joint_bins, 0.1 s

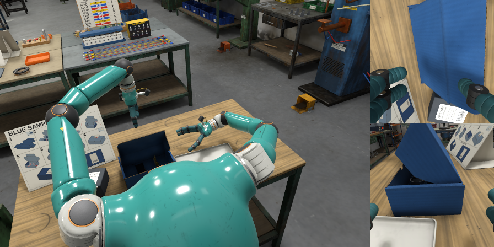R joints 52 57 -55 61 157 -76 -15, 504 -209 923, -1 97 -23, 100 1 0, 126, tips 0 -73 145, 12 72 147, -12 72 147. L joints 115 31 -81 64 110 -96 48, 512 6 1121, 1 1 -100, -98 17 0, 59, tips 0 39 145, 12 -37 146, -12 -37 147. Torso joints 485. Base. Camera -409 107 1739, 76 -27 -59, -38 -92 -7

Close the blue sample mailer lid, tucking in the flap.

122 110 145 111 125 118 143 255 128 128 128 128 128 128 128 128 128 129 115 126 110 129 128 134 120 128 128 128 128 128 128 128 128 128 128 128 128 128
